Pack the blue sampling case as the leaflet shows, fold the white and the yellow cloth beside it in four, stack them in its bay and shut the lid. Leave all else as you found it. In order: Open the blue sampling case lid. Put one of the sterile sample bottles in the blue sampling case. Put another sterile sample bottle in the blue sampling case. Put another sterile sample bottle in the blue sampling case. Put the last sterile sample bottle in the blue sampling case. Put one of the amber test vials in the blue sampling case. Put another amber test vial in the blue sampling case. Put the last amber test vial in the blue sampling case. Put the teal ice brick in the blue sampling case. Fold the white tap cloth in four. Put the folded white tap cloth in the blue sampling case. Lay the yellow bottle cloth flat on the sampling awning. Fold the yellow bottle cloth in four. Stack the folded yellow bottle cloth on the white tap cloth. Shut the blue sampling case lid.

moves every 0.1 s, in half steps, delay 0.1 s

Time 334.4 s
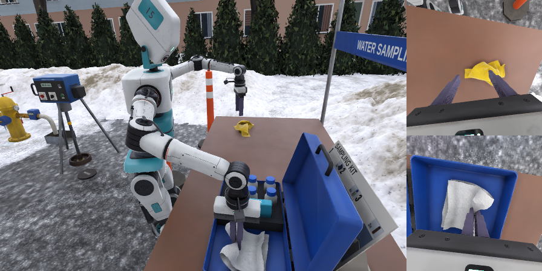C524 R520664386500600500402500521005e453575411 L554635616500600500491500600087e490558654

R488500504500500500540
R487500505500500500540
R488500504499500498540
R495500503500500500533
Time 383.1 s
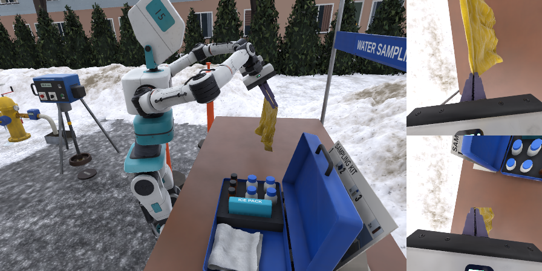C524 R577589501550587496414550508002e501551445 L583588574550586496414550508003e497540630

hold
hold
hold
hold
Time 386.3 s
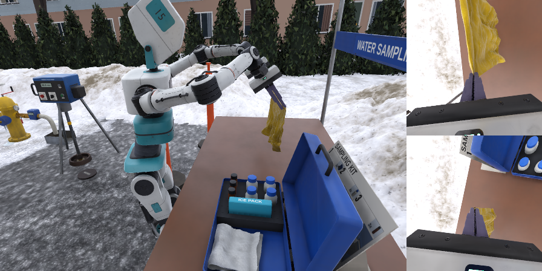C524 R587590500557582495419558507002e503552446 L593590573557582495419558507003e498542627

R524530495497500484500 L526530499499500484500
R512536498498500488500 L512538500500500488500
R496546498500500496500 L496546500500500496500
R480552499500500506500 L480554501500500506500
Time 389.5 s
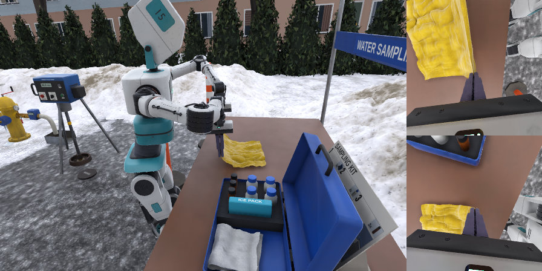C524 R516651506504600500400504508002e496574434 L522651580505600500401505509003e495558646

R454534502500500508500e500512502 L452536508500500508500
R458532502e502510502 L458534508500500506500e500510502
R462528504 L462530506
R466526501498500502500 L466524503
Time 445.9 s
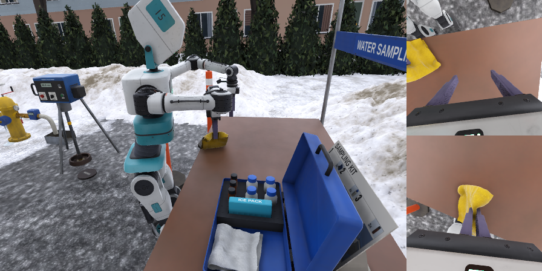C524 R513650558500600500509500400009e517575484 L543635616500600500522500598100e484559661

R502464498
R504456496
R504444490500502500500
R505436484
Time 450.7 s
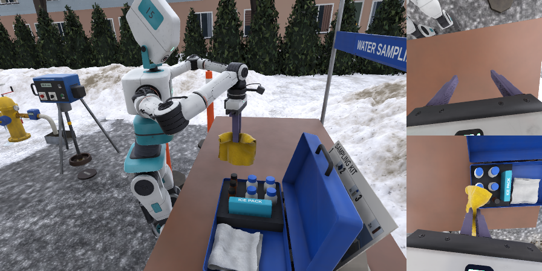C524 R530610464500600499461499408009e476566419 L543635616500600500522500598100e484558661

R502500490502504499500
R505500479501508497500
R507500470499510498500
R506500463499512498500
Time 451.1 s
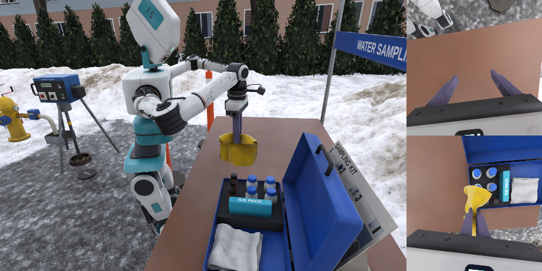C524 R531610461501600500457500410009e474566418 L543635616500600500522500598100e484558661

R506500454501516497500
R509500446501518497500
R511500441498520496500
R511502438498524496500
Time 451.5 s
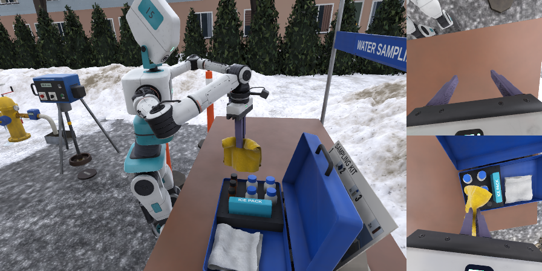C524 R533610450502600500446501416009e470567416 L543635616500600500522500598100e484558661

R509502437500524496500
R509502437500524496500
R508500440500524496500
R508500445500524496500
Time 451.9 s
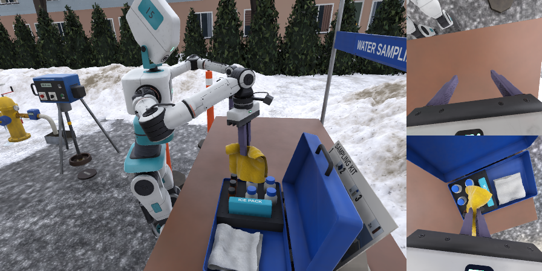C524 R535610437505600499431503427009e465568414 L543635616500600500522500598100e484558661

R504502446500524496500
R503502449501524497500
R503502452501524497500
R501502453500524496500
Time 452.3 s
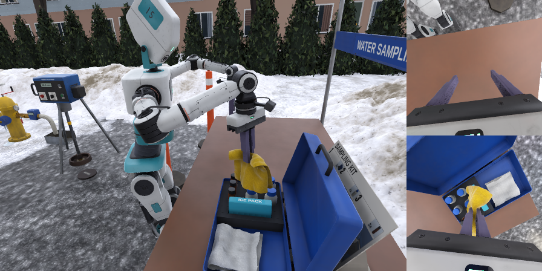C524 R536611425508600499419506441009e462569413 L543635616500600500522500598100e484558661

R501502453500524496500
R502502454502524495500
R501504457502524495500
R499504458501524497500
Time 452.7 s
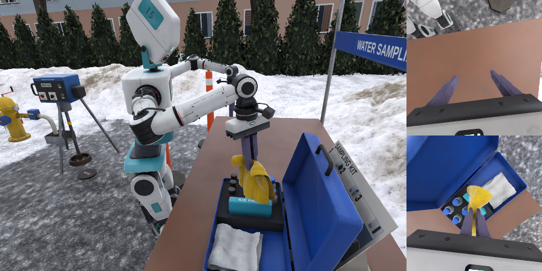C524 R536611415511599499410509457009e458570412 L543635616500600500522500598100e484558661

R499504458501524497500
R500504460502524495500
R500506460502524495500
R500506460501524497500
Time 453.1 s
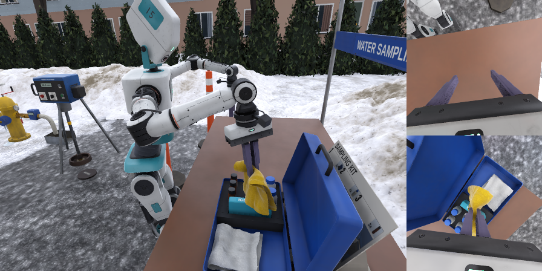C524 R536612405514599498404513475009e456570411 L543635616500600500522500598100e484558661

R501506462501524497500
R501508462502524495500
R500510460502524495500
R504510460502524495500
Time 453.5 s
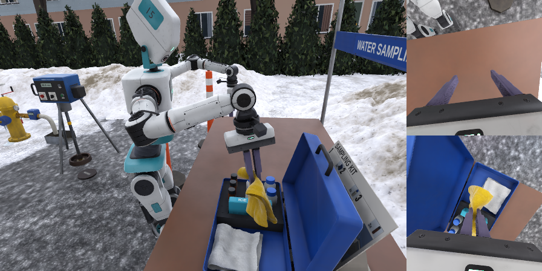C524 R536614397516599497401516494009e455571411 L543635616500600500522500598100e484558661

R505520457503524496497
R509530455503522496500
R510544457500518496500
R509554464500514496500
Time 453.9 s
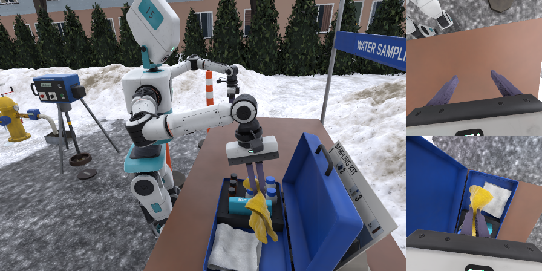C524 R538619387518598496402518511008e455571411 L543635616500600500522500598100e484558661

R507554474500512496500
R506552481501512497500
R504546489
R502540495
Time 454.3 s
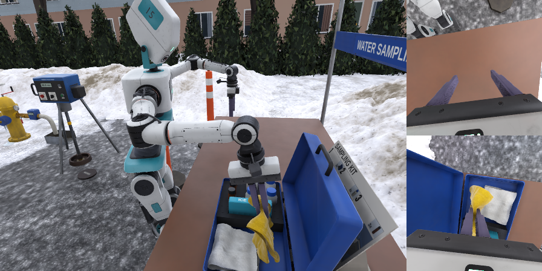C524 R539631382520598495404520521008e455572411 L543635616500600500522500598100e484558661

R501530497499500498500
R501522497
R500512500
hold
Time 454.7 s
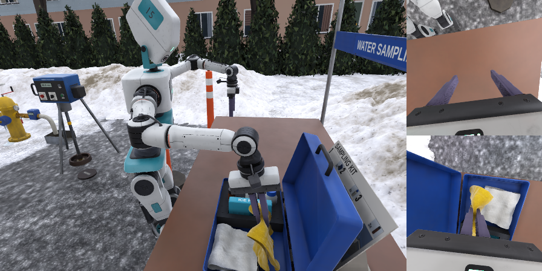C524 R539637381520598495404521521008e455573411 L543635616500600500522500598100e484558661

R500500500
hold
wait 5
R500506500
R497514499
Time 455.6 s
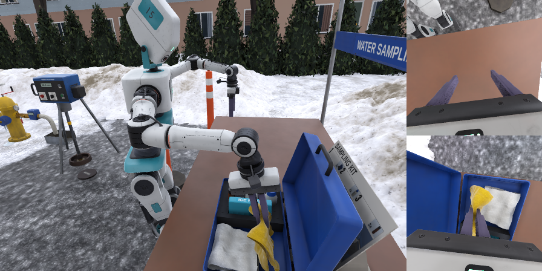C524 R539638381521598494404521521008e455573411 L543635616500600500522500598100e484558661

R496524500
R493528499501500502500
R489530501502500504500
R486530503503498505500
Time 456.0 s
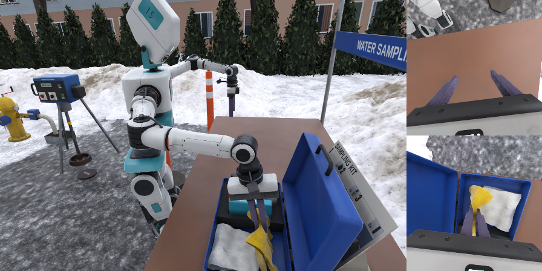C524 R538643381519598495404520521008e455573411 L543635616500600500522500598100e484558661

R482530505502498508500
R482530505502500508500
R480528505501500506500
R478528505501500506500
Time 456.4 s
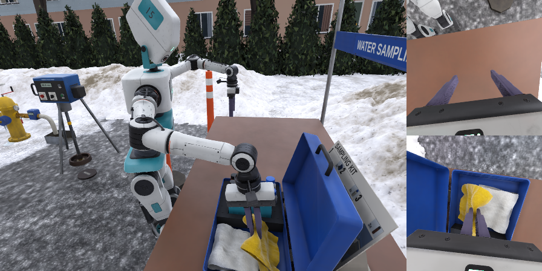C524 R534650382514599496403515520008e455574411 L543635616500600500522500598100e484558661

R476526505504500507500
R477526507505500509500
R477526507503500510500
R479524506503500510500
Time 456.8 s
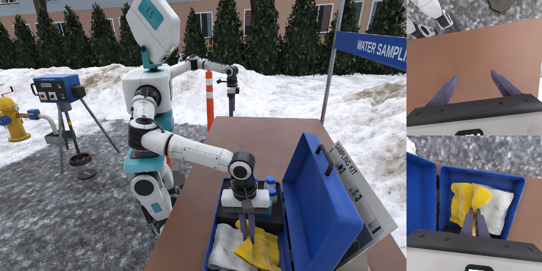C524 R529656383508600499403508521008e454575411 L543635616500600500522500598100e484558661

R480518505502500508500
R487512505
R492506502501500502500
hold
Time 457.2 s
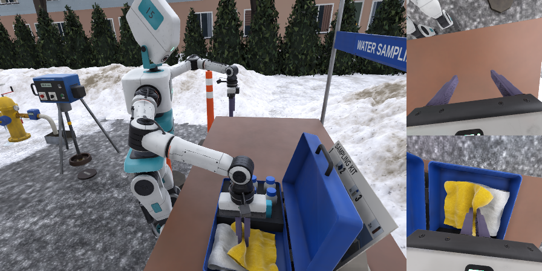C524 R525660384504600500402504521008e455575411 L543635616500600500522500598100e484558661

hold
hold
R496502502499500503500
R488504504
R485506505500500504500
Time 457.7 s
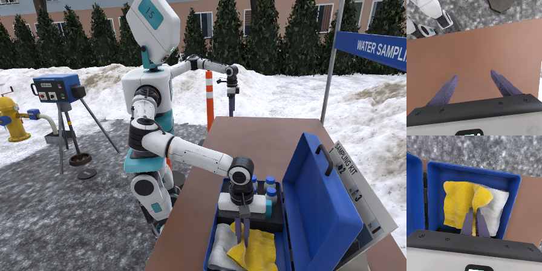C524 R525660384503600500402503521008e455575411 L543635616500600500522500598100e484558661

R482508505500500504500
R485510505
R486512503
R490512503
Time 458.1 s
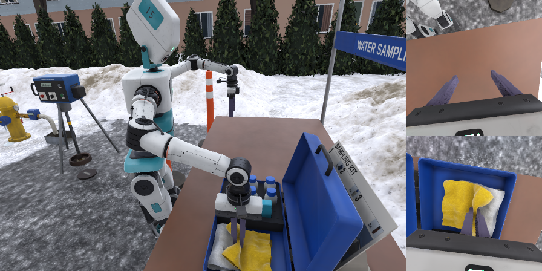C524 R521662385500600499402500521008e453575411 L543635616500600500522500598100e484558661

R492512502501500502500
hold
hold
hold
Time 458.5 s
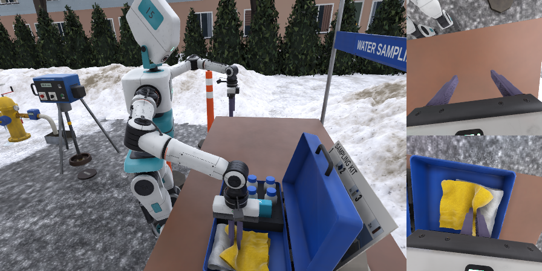C524 R520664386500600500402500521008e452575410 L543635616500600500522500598100e484558661

R496500502500500500540
R494500501500500500540
R491500500500500500540
R492500502499500498540
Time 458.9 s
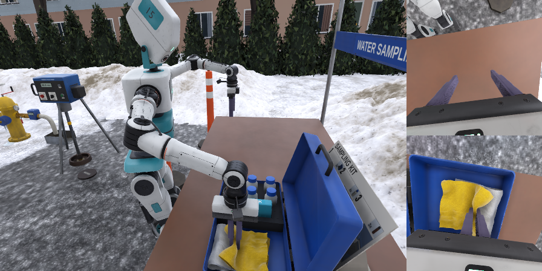C524 R519664386500600500402500521008e451574410 L543635616500600500522500598100e484558661

R493500504499500498523
R492500502
R494500501
hold
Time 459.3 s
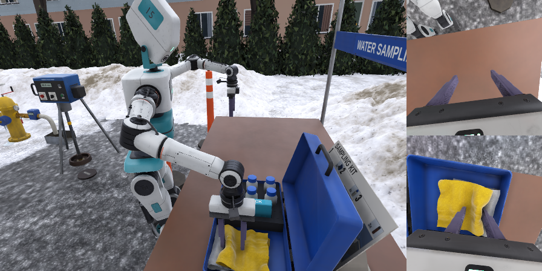C524 R517664386500600499402501521050e449574410 L543635616500600500522500598100e484558661

hold
R500486500
R502470499501500502500
R502464499
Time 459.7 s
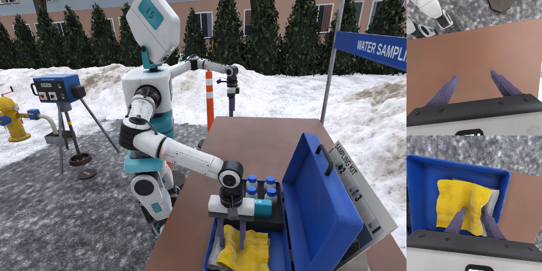C524 R517663386500600499402500521050e448573410 L543635616500600500522500598100e484558661

R500468500503500501500
R500480500
R500494500500500500500
R500500500
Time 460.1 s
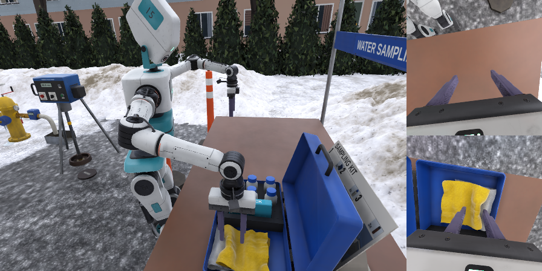C524 R517656386500600501402500521050e448573410 L543635616500600500522500598100e484558661

hold
R502500499500500500495
R508500498
R514500497
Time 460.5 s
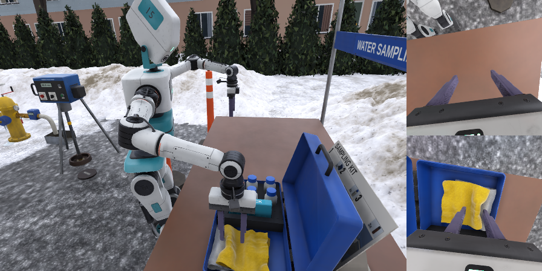C524 R517656386500600500402500521050e448573410 L543635616500600500522500598100e484558661

R520500495501500502500
R525500492500500504495
R528502493500500504500
R528504493499500503495
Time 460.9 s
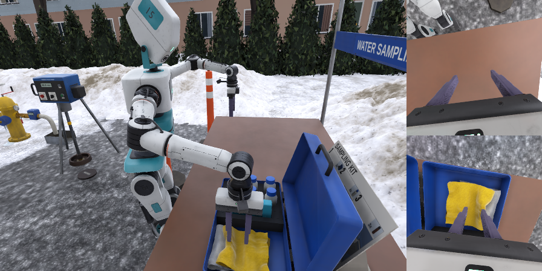C524 R522656385498600501402497521040e454574411 L543635616500600500522499598100e484558661

R520514495
R512524496500500500495
R505528497
R504528498500500500495
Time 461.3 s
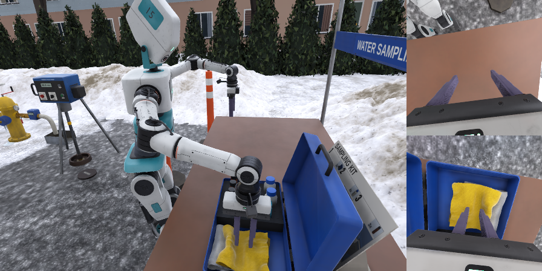C524 R526660384497600501402496521030e460577412 L543635616500600500522499598100e484558661

R502524499
R500518500500500500495
R500510500
R500504500500500500495
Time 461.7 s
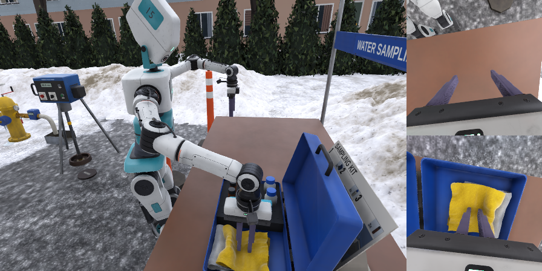C524 R526665384496600501402496521020e462578413 L543635616500600500522500598100e484558661

R500500500
R500500500500500500495
hold
R500500500500500500497
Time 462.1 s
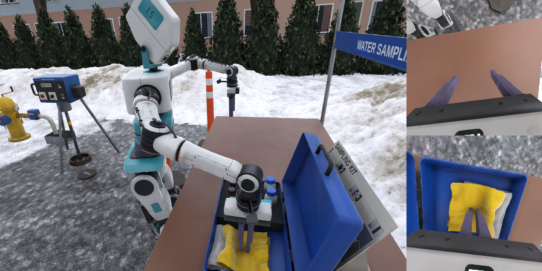C524 R526665384496600501402496521010e463578413 L543635616500600500522500598100e484558661

hold
R500500500500500500497
hold
R500504500
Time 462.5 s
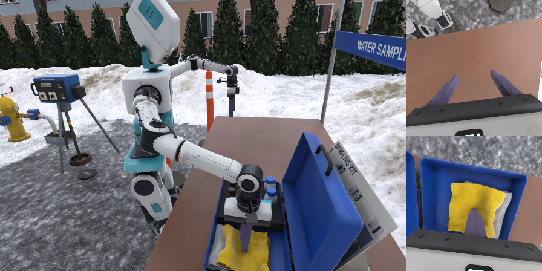C524 R526665384496600501402496521000e463578413 L543635616500600500522500598100e484558661

R500512500
R500514500
R500506500499500498500
hold
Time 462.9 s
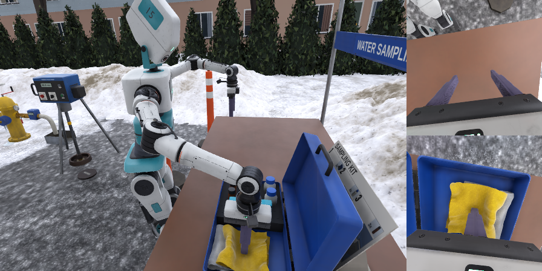C524 R526667384496600501402496521000e463579413 L543635616500600500522500598100e484558661

hold
R498500501500500500540
R490502503500500500540
R480502505501500502540
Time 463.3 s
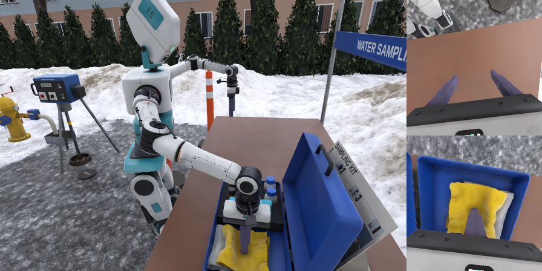C524 R526667384497600501402497521000e462579413 L543635616500600500522500598100e484558661

R474500506501500502540
R474500506500500500540
R476502505
R478502505
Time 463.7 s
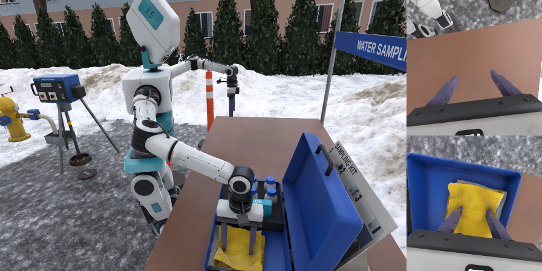C524 R520667385497600501402497521072e457577412 L543635616500600500522500598100e484558661

R486502503
hold
R498500501
hold
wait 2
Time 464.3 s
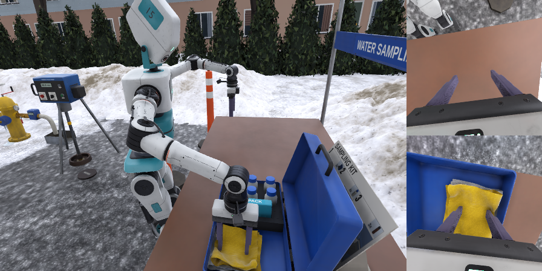C524 R518667386497600501402497521072e454576411 L543635616500600500522500598100e484558661

R500488500
R499474498
R499460498
R502450499
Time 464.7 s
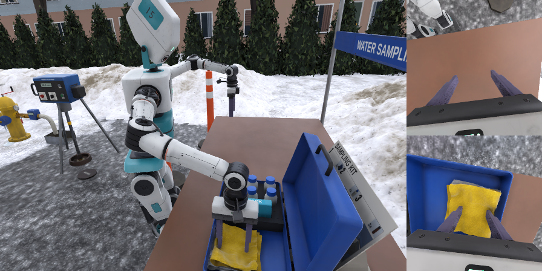C524 R518664385497600501402496521072e453575411 L543635616500600500522500598100e484558661

R502444499
R500444500
R501444502
R501444502499500498500
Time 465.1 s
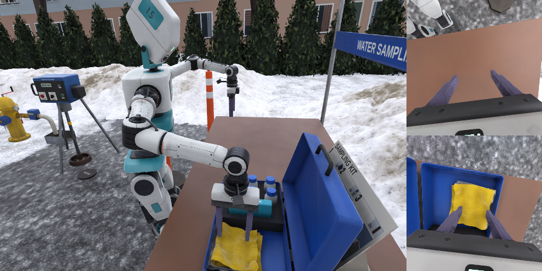C524 R518651385497600501402497521072e450573410 L543635616500600500522499598100e484558661

R501446502
R504446503499500498500
R504446504
R503448505499500498500
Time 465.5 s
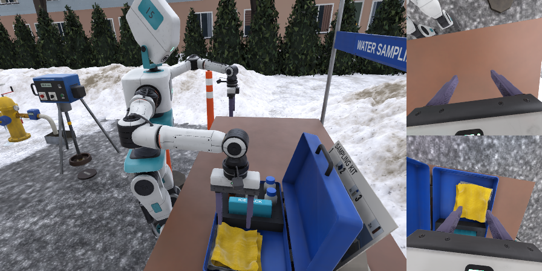C524 R518639386498600500402498521072e448572410 L543635616500600500522499598100e484558661

R504458504
R503468501
R501484502
hold
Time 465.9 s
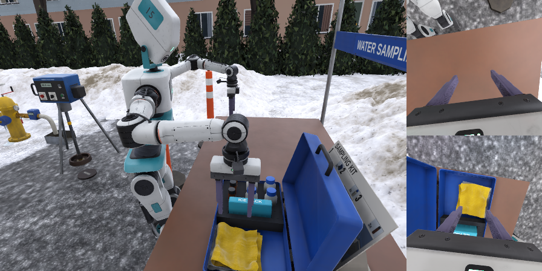C524 R519630387499600500402500521072e448572410 L543635616500600500522499598100e484558661

hold
hold
R504488500501498497495
R508470503501498493500
R513454504499500489500
